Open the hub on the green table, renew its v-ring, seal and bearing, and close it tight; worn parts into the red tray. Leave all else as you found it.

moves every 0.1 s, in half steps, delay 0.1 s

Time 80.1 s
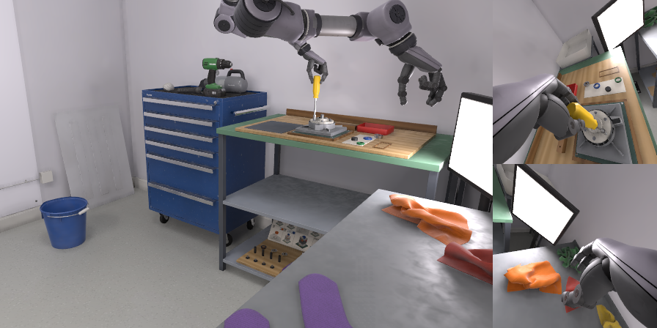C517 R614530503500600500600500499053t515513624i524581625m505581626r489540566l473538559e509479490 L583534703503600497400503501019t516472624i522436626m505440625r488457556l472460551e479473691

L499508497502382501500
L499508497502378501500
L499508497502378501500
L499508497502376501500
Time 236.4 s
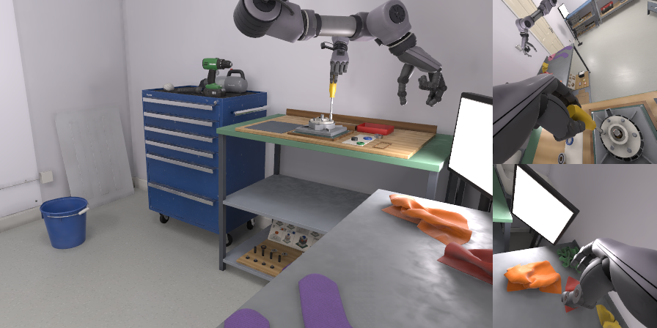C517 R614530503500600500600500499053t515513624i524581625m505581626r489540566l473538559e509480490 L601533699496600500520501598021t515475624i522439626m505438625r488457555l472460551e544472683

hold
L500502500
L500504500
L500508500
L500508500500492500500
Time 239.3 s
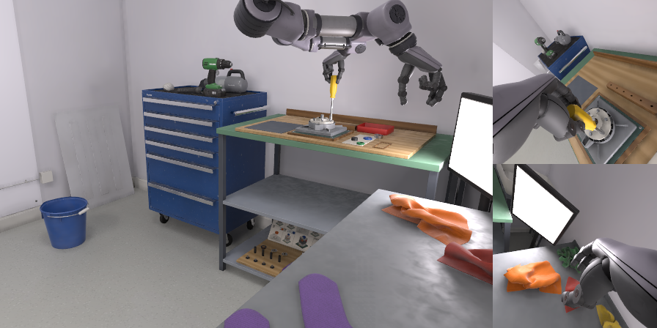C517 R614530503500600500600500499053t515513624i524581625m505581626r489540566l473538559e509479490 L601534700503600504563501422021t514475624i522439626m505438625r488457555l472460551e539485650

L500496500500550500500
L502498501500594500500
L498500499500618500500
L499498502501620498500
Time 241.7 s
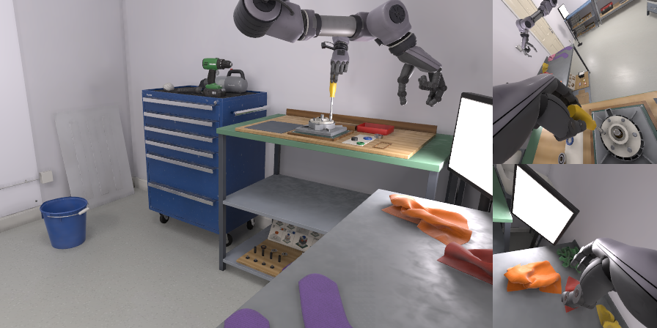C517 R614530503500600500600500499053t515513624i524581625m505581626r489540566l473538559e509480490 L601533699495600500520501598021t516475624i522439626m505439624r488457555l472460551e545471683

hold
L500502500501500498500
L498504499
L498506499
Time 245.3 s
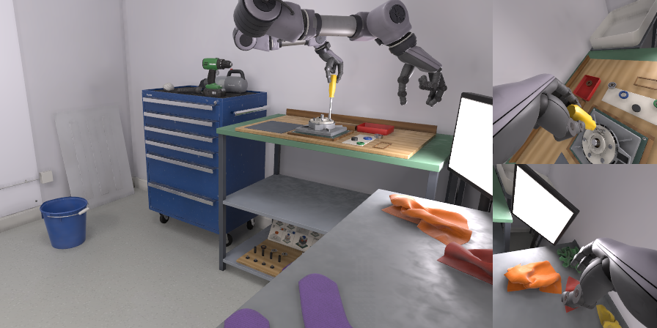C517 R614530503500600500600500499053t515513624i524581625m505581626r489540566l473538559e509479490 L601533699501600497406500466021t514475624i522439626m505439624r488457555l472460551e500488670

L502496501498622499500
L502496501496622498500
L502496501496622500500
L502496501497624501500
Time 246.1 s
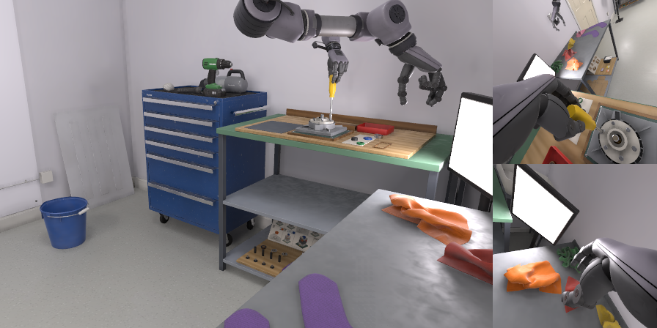C517 R614530503500600500600500499053t515513624i524581625m505581626r489540566l473538559e509480490 L601533700497600500487500599021t514475624i522439626m505438625r488457555l472460551e533475688

L502496496498528504500
L498498499501506503500
L500498500
hold
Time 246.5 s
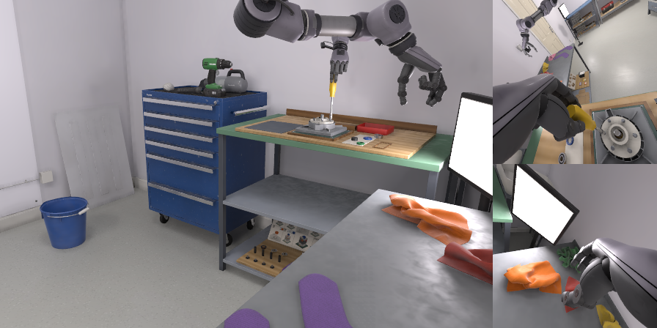C517 R614530503500600500600500499053t515513624i524581625m505581626r489540566l473538559e509480490 L601532699496600500520501598021t514475624i522439626m505438625r488457555l472460551e544472683

hold
L501502503
L501504503
L500506500
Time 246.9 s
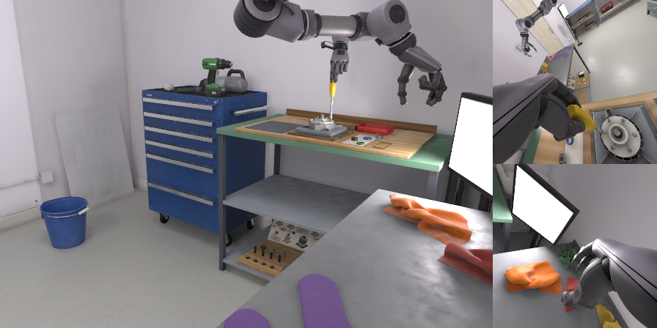C517 R614530503500600500600500499053t515513624i524581625m505581626r489540566l473538559e509479490 L601533700496600500520501598021t514475624i522439626m505438625r488457555l472460551e544472683

L498508499500492500500
L498506499500450500500
L497506501502404501500
L494506499500382500500t507462484
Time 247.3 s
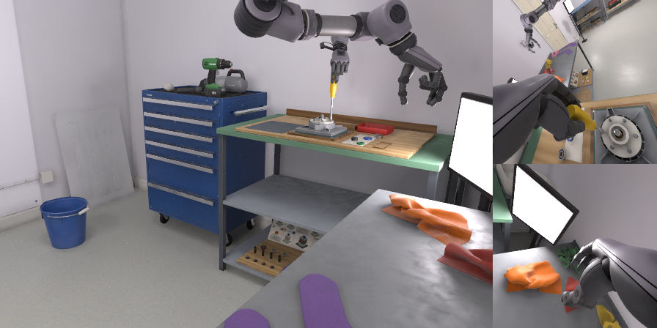C517 R615530503500600500600500499053t515513624i524581625m505581626r489540566l473538559e509479490 L602533700496600500506501600021t514475624i522439626m505438624r488457555l472460551e540473685

L495506498498378499500
L495506498498378499500
L497508497499376497500
L497506497499376497500
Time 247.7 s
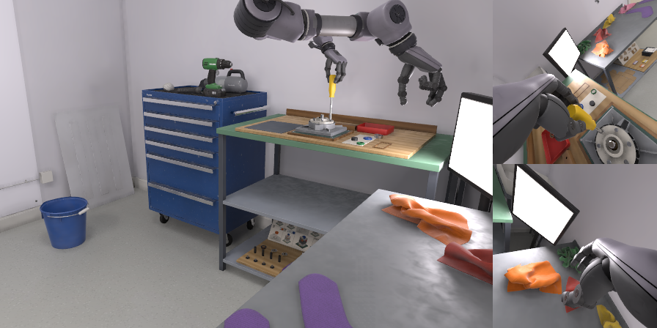C517 R614530503500600500600500499053t515513624i524581625m505581626r489540566l473538559e509479490 L601533700496600497428499569021t516475624i522439626m505439624r488457555l472460551e512477691

L497506497499378497500
L497506497501376498500
L498506495501380498500
L499506497503380499500t504462484
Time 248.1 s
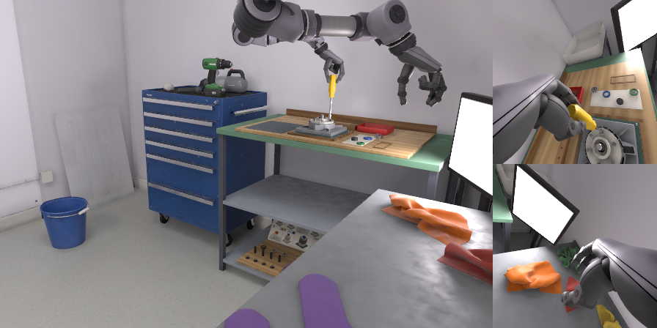C517 R614530503500600500600500499053t515513624i524581625m505581626r489540566l473538559e509479490 L601533700501600495401500486021t516475624i522439626m505439624r488457555l472460551e498485678

L498506499502378501500
L499506497502378501500
L499506497504378502500
L499506497504376502500
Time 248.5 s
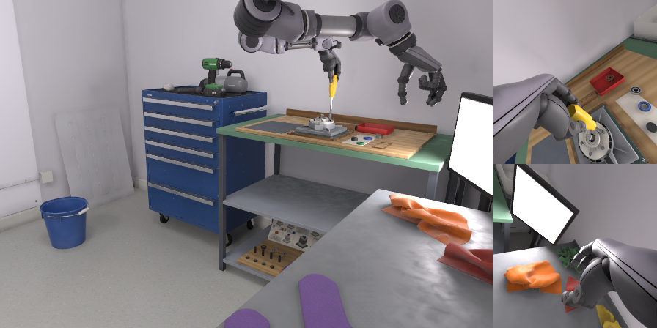C517 R614530503500600500600500499053t515513624i524581625m505581626r489540566l473538559e509480490 L601533700505600497448500414021t515475624i522439626m505439624r488457555l472460551e508492655

L499506497501378503500
L499506497501376503500
L499506497501386503500
L497504497501428503500
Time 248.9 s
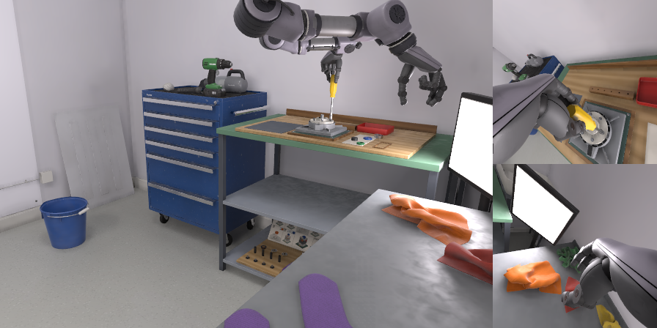C517 R614530503500600500600500499053t515513624i524581625m505581626r489540566l473538559e509480490 L601533700505600502535500406021t515475624i522439626m505439624r488457555l472460551e530488648

L496504498501472503500
hold
hold
L498500499
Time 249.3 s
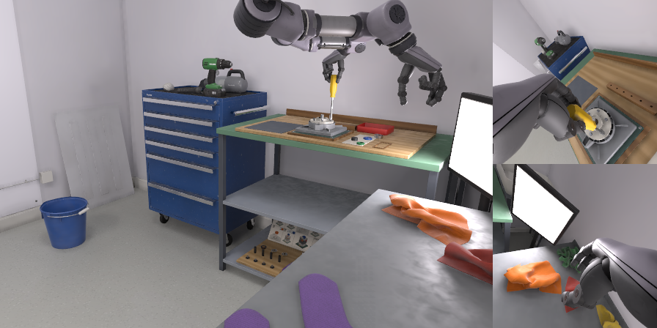C517 R614530503500600500600500499053t515513624i524581625m505581626r489540566l473538559e509480490 L601533700503600504563501422021t515475624i522439626m505439624r488457555l472460551e539485650

L498494499499508502500
L500494500499550502500
L502498501500594500500
L497502501500618500500
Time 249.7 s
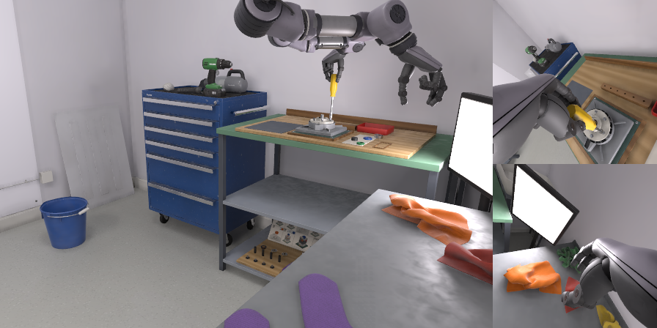C517 R614530503500600500600500499053t515513624i524581625m505581626r489540566l473538559e509479490 L601532700503600502542501409021t515475624i522439626m505439624r488457555l472460551e536487649

L499498502501622498500
L500496500501624498500
L500498500501620498500
L500498500499622497500
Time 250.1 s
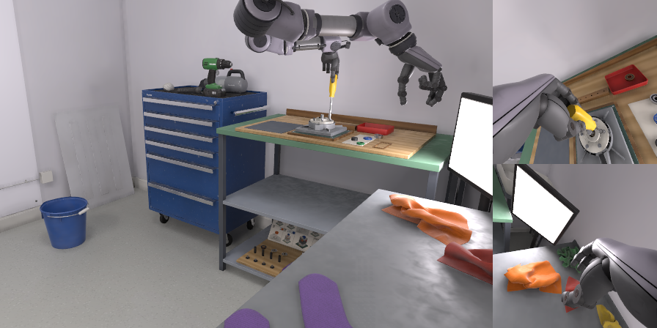C517 R614530503500600500600500499053t515513624i524581625m505581626r489540566l473538559e509479490 L601533699503600499456500410021t515475624i522439626m505439624r488457555l472460551e514492651

L500496500499622497500
L501496498499622497500
L502496501496622498500
L502496501496622498500
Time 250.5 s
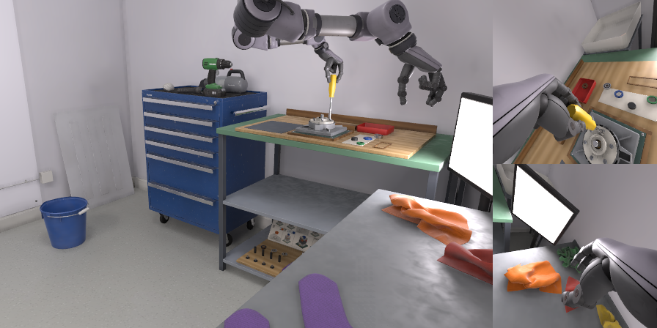C517 R614530503500600500600500499053t515513624i524581625m505581626r489540566l473538559e509479490 L601533699501600497402500478021t515475624i522439626m505439624r488457555l472460551e499488671

L502496501496620498500
L502496501496624498500
L501496503498624499500
L502496501497622501500
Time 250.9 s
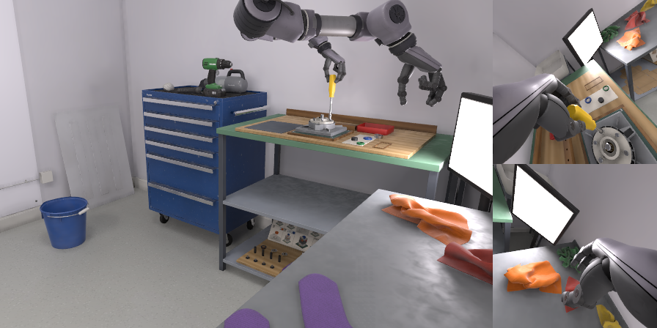C517 R614530503500600500600500499053t515513624i524581625m505581626r489540566l473538559e509479490 L601533700498600497421500561021t515475624i522439626m505439624r488457555l472460551e506478690

L503496499497624501500
L503496499497622501500
L501496498497614501500
L502494496497574503500
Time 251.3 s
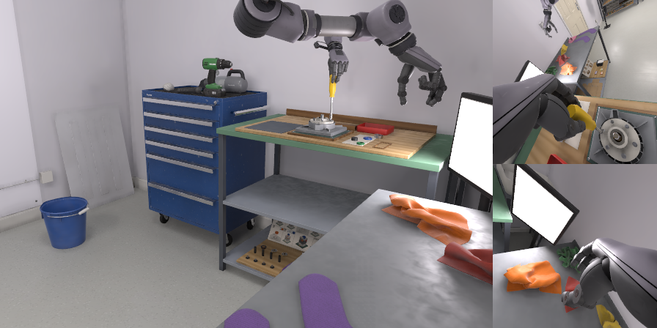C517 R614530503500600500600500499053t515513624i524581625m505581626r489540566l473538559e509480490 L601533700497600500497500600021t515475624i522439626m505439624r488457555l472460551e533475688

Lt504462484
hold
hold
L503498499502500501500
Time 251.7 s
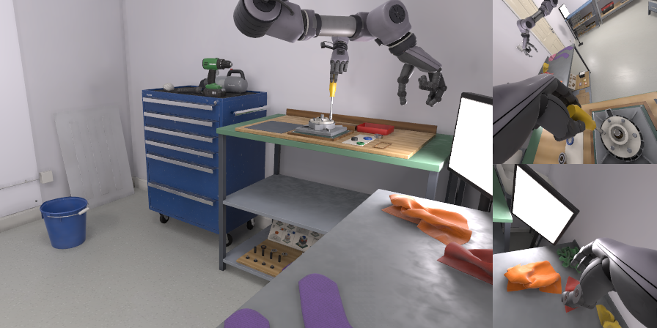C517 R614530503500600500600500499053t515513624i524581625m505581626r489540566l473538559e509480490 L601532700496600499520502598021t514475624i522439626m505438624r488457555l472460551e544472683

hold
hold
L499502502
L499504502497500501500
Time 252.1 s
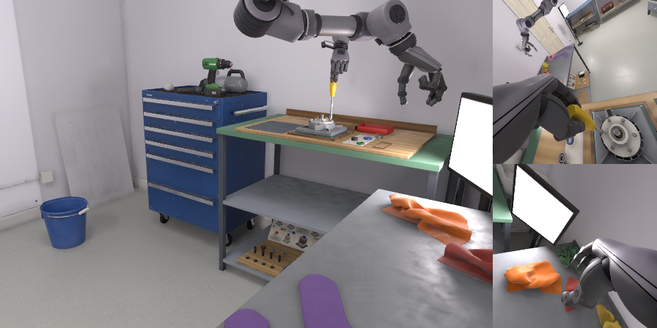C517 R614530503500600500600500499053t515513624i524581625m505581626r489540566l473538559e509479490 L601532700495600500520501598021t514475624i522439626m505438624r488457555l472460551e544472683

L497506501
L498508499500492500500
L498508499502450501500
L497508501502406501500
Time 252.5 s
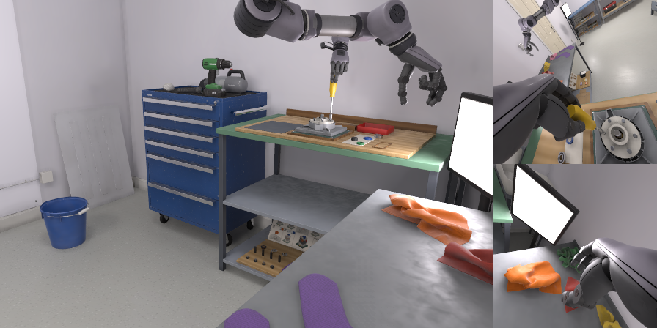C517 R614530503500600500600500499053t515513624i524581625m505581626r489540566l473538559e509479490 L601533699495600499514502599021t514475624i522439626m505438624r488457555l472460551e544472683

L493506501500382500500
L495506498498376499500
L495508496498376499500
L497508497499378497500
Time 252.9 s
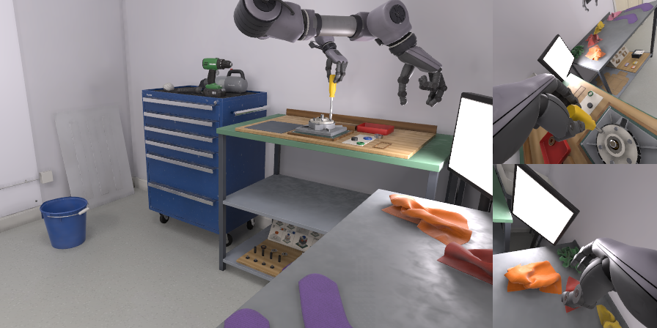C517 R614530503500600500600500499053t515513624i524581625m505581626r489540566l473538559e509479490 L601533700496600496435500576021t514475624i522439625m505438624r488457555l472460551e519476691

L497506497501376498500
L495506496501376498500
L498506495501376498500
L497506497501376498500
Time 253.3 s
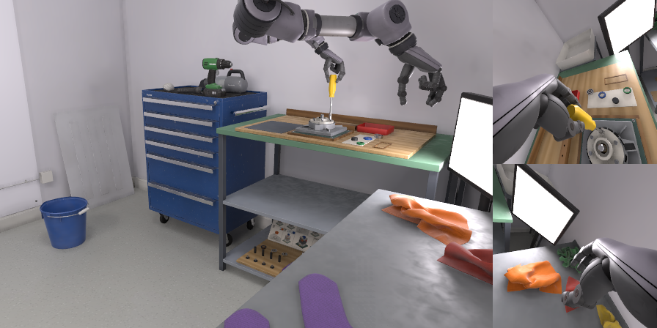C517 R614530503500600500600500499053t515513624i524581625m505581626r489540566l473538559e509479490 L601533700500600495400500497021t514475624i522439625m505438624r488457555l472460551e499482684

L499506497503378499500
L499506497503376499500
L499506497503376499500
L499506497502376501500
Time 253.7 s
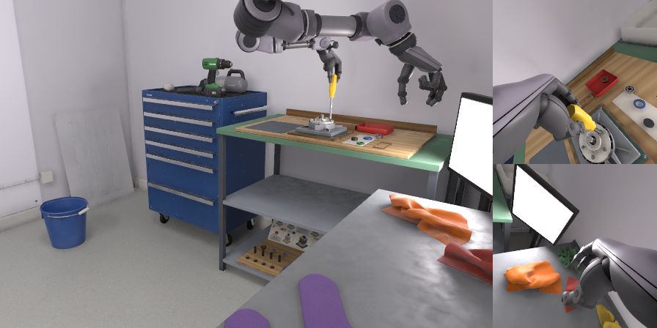C517 R614530503500600500600500499053t515513624i524581625m505581626r489540566l473538559e509480490 L601533700505600497438501421021t513475624i522439626m505438624r488457555l472460551e504491659

L499506497501374503500
L499506497501376503500t507462484
L499506497501378503500
L499506497501384503500
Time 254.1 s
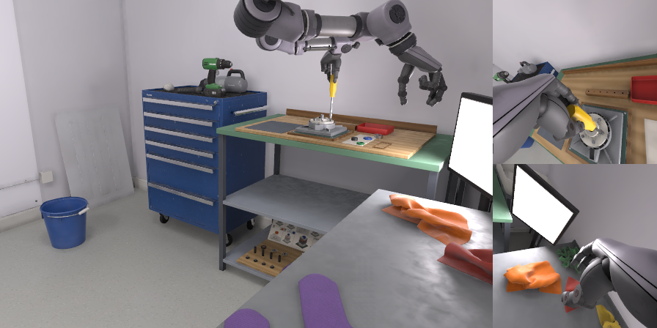C517 R614530503500600500600500499053t515513624i524581625m505581626r489540566l473538559e509480490 L601533700505600502524501403021t514475624i522439626m505438624r488457555l472460551e524490648

L499504497503426503500
hold
L496504498499494502500
hold
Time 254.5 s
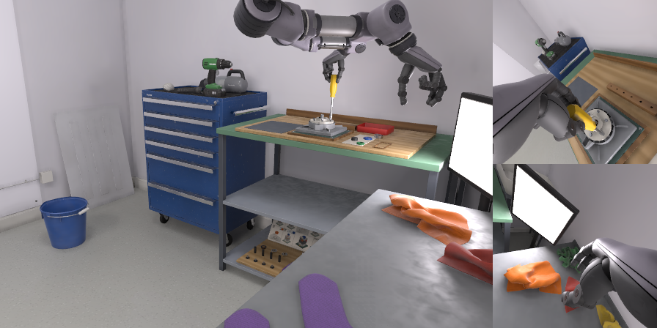C517 R614530503500600500600500499053t515513624i524581625m505581626r489540566l473538559e509480490 L601533700503600505563502422021t514475624i522439626m505438624r488457555l472460551e539485649

hold
L498500499
L498494499499508502500
L498494499500550500500
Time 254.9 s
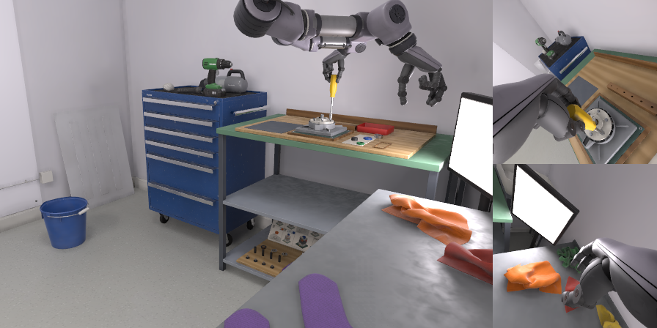C517 R614530503500600500600500499053t515513624i524581625m505581626r489540566l473538559e509479490 L601532700503600504563502422021t514475624i522439626m505438624r488457555l472460551e539485650

L500498500500594500500
L496502498500616500500
L502498501501624498500
L502498501501622498500
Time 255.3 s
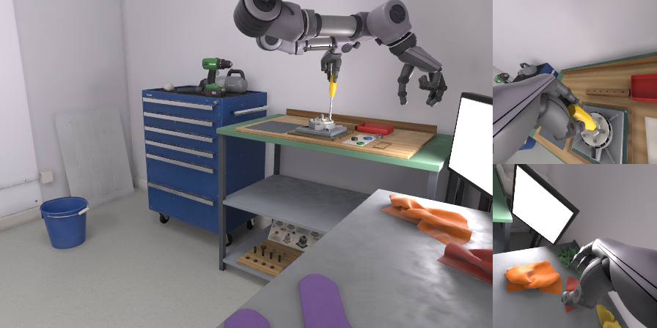C517 R614530503500600500600500499053t515513624i524581625m505581626r489540566l473538559e509479490 L601532700504600501501501400021t514475624i522439626m505438624r488457555l472460551e524490648

L500498500501624498500
L500496500499624497500
L502496501499622497500
L502496501499622497500
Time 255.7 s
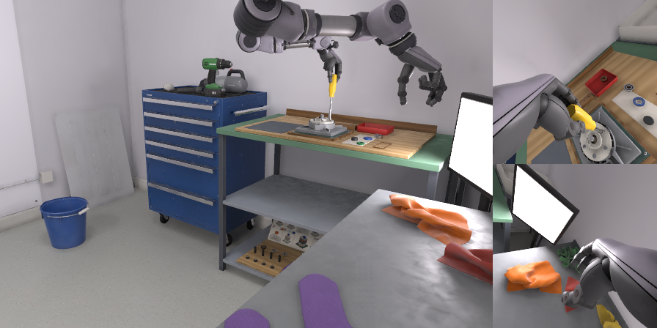C517 R614530503500600500600500499053t515513624i524581625m505581626r489540566l473538559e509479490 L601532699503600498422501438021t515475624i522439626m505438624r488457555l472460551e504491659

L500498500497622497500
L500496500496620498500
L502496501496622498500
L502496501496624498500
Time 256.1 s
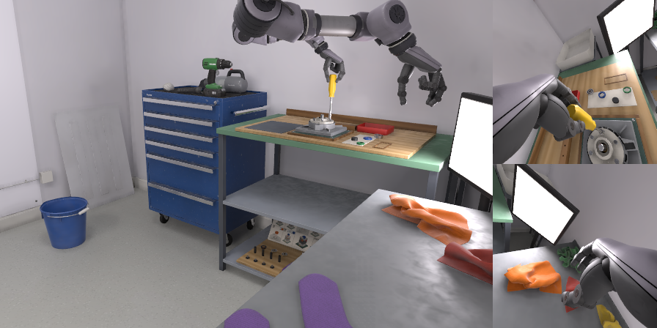C517 R614530503500600500600500499053t515513624i524581625m505581626r489540566l473538559e509479490 L601533699499600496402500521021t515475624i522439626m505439624r488457555l472460551e499482683

L502496501496622498500
L502496501497624501500
L502496501497624501500
L503496499497624501500
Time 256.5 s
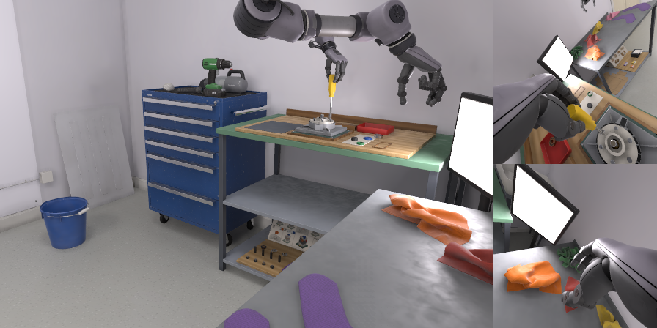C517 R614530503500600500600500499053t515513624i524581625m505581626r489540566l473538559e509480490 L601532700497600498455501589021t515475624i522439626m505438624r488457555l472460551e518476692

L501494498497616501500
L502494496498576504500
hold
hold
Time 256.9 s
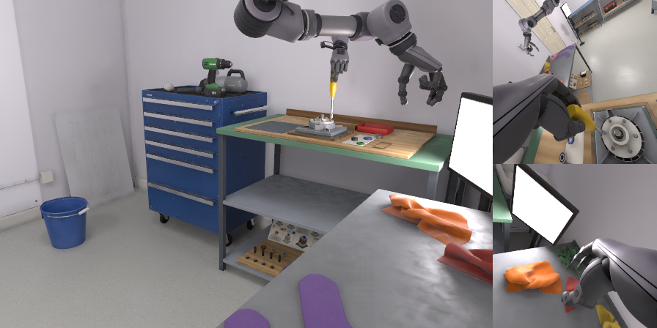C517 R614530503500600500600500499053t515513624i524581625m505581626r489540566l473538559e509480490 L601532700495600499519502598021t515475624i522439626m505438624r488457555l472460551e543472684

hold
hold
hold
L498502499
L498504499501500498500
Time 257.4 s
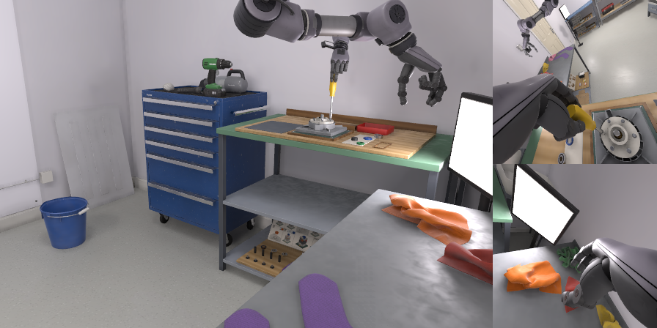C517 R614530503500600500600500499053t515513624i524581625m505581626r489540566l473538559e509479490 L601532700495600499520502598021t515475624i522439626m505438624r488457555l472460551e545471683

L498506499
L498506499500492500500
L500506500500452500500
L498508499502406501500
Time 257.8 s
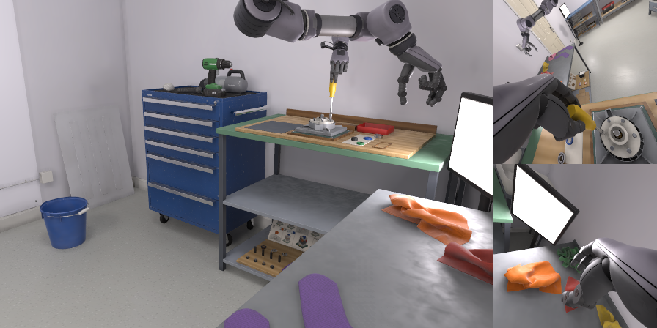C517 R614530503500600500600500499053t515513624i524581625m505581626r489540566l473538559e509479490 L601533699495600499518501598021t515475624i522439626m505438624r488457555l472460551e543472683

L496506500500382500500
L496506498498374499500
L496506498499374497500
L497506497499376497500
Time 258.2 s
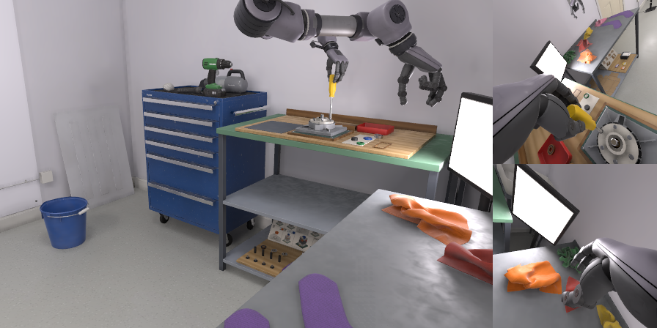C517 R614530503500600500600500499053t515513624i524581625m505581626r489540566l473538559e509479490 L601533700496600498445500583021t515475624i522439626m505438624r488457555l472460551e519476691

L497506497499376497500
L499506497499378497500
L499506497501378498500
L499506497501378498500
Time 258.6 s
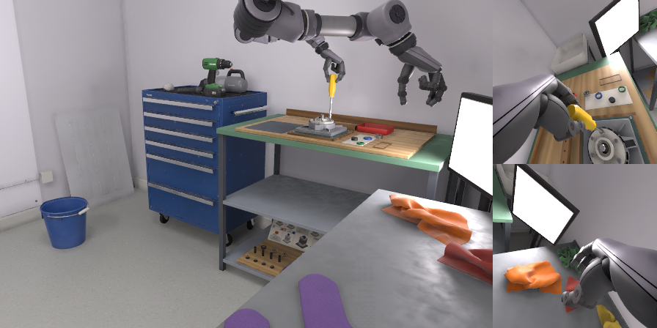C517 R614530503500600500600500499053t515513624i524581625m505581626r489540566l473538559e509479490 L601533700500600495400500509021t515475624i522439626m505438624r488457555l472460551e499482684

L499506497503376499500
L499506497502378501500
L499506497502378501500
L499506497502376501500
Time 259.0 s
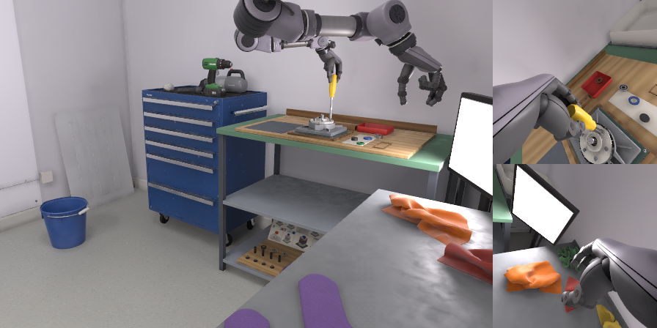C517 R614530503500600500600500499053t515513624i524581625m505581626r489540566l473538559e509480490 L601533700504600496431500428021t515475624i522439626m505438624r488457555l472460551e504491660

L499506497503376503500
L499506497501376503500
L499506497501378503500
L499506497501384503500
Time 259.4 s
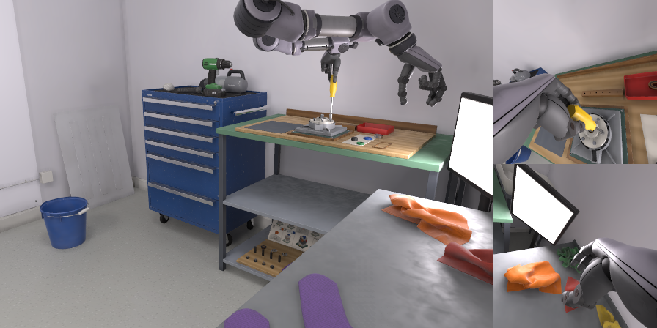C517 R614530503500600500600500499053t515513624i524581625m505581626r489540566l473538559e509480490 L601533700505600501512500401021t515475624i522439626m505438624r488457555l472460551e524490648

L499504497501426503500
L496504498501472503500
hold
hold
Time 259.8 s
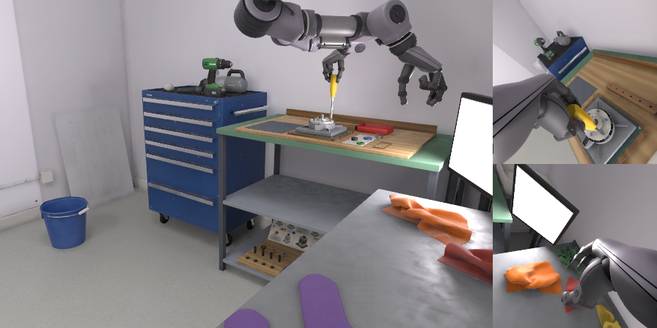C517 R614530503500600500600500499053t515513624i524581625m505581626r489540566l473538559e509480490 L601533700503600504563501422021t515475624i522439626m505438624r488457555l472460551e539485650

L498498499
L497490497499508502500
L490492489499550502500
L479496479500596500500
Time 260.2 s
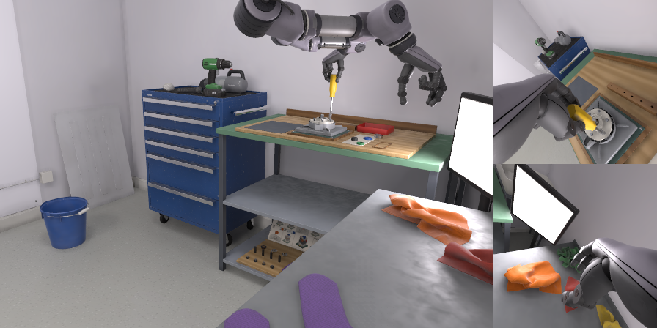C517 R614530503500600500600500499053t515513624i524581625m505581626r489540566l473538559e509480490 L601532700503600504561501421021t515475624i522439626m505438624r488457555l472460551e538486649

L462502476500618500500t506462485i498521491m500521489
L461500484501624498500
L460498495501624498500
L458498501501624498500
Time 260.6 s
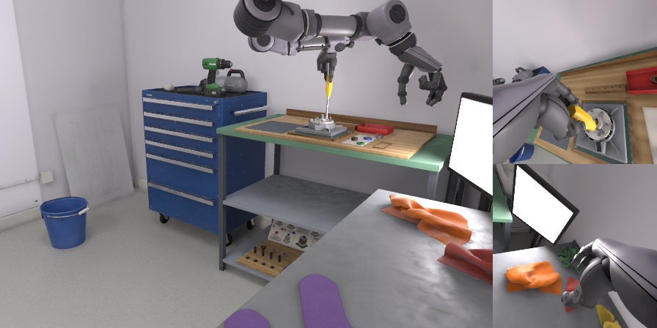C517 R614530503500600500600500499053t515513624i524581625m505581626r489540566l473538559e509479490 L595532696504600500490501401021t515475624i522439626m505439625r488457555l472460551e513492645

L461496509499622497500
L465496515499620497500
L468496523498618499500
L475496526498610499500
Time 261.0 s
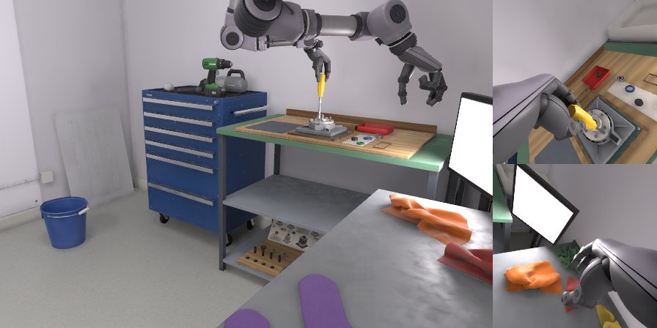C517 R614530503500600500600500499053t515513624i524581625m505581626r489540566l473538559e509479490 L586532697503600498416501446021t515475624i522439626m505439625r488457555l472460551e485487666

L482496529496606498500
L488498532496600500500
L493498534497598501500
L499496537498596499500
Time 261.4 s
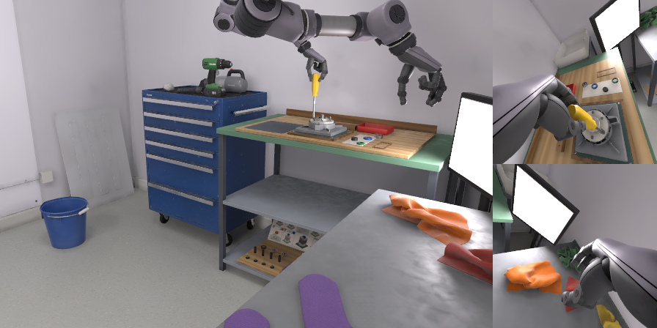C517 R614530503500600500600500499053t515513624i524581625m505581626r489540566l473538559e509479490 L582532703499600496402500521021t516475624i522439626m505439625r488457555l472460551e480467699

L504496535496596498500
L513494534497604501500
L520496533497614501500
L519502522497624501500
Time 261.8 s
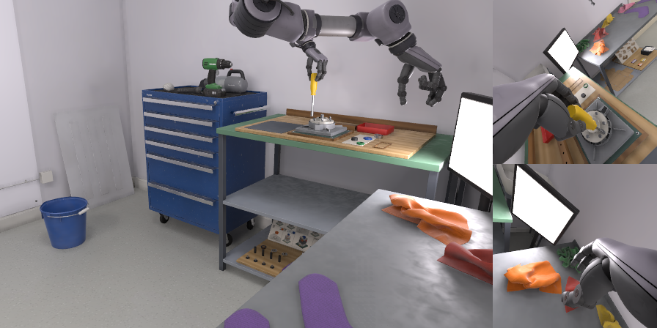C517 R614530503500600500600500499053t515513624i524581625m505581626r489540566l473538559e509480490 L582532710497600498440500580021t516475624i522439626m505439625r488457555l472460551e498465706

L508510506497622501500
L503510497498590504500
L502502496500540504500
hold
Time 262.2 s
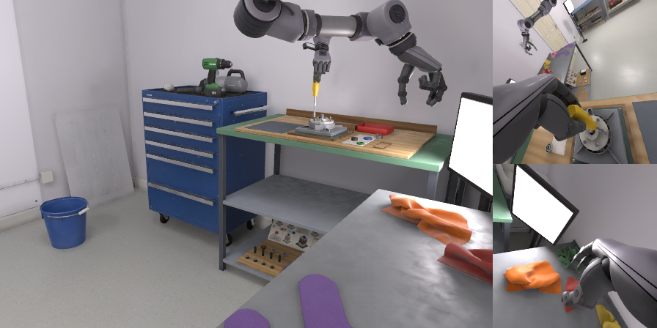C517 R614530503500600500600500499053t515513624i524581625m505581626r489540566l473538559e509480490 L584534713497600499516502599021t516475624i522439626m505439625r488457555l472460551e528471695

hold
hold
hold
L500502500t504462484
